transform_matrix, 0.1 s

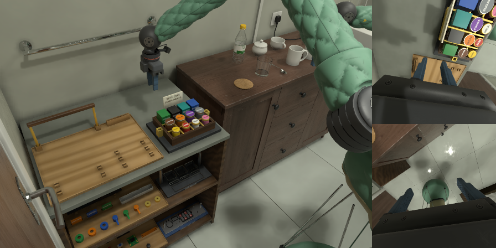R 631 -115 1018, 0 0 -100, 0 -100 0, 110. L 724 634 944, -1 1 -100, -95 -31 0, 34. Base. Camera -303 789 1609, 73 -22 -65, -26 -96 3
right matrix: 1.000 0.000 -0.002 0.631 0.000 -1.000 0.001 -0.115 -0.002 -0.001 -1.000 1.018; gripper: 0.110
left matrix: 0.307 -0.952 -0.006 0.724 -0.952 -0.307 0.007 0.634 -0.009 0.003 -1.000 0.944; gripper: 0.034
base: 0.000 0.000 0.000

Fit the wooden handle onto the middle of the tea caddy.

right matrix: 1.000 -0.001 -0.002 0.632 -0.001 -1.000 0.002 -0.115 -0.002 -0.002 -1.000 1.018
left matrix: 0.307 -0.952 -0.005 0.718 -0.952 -0.307 0.011 0.692 -0.012 0.002 -1.000 0.946
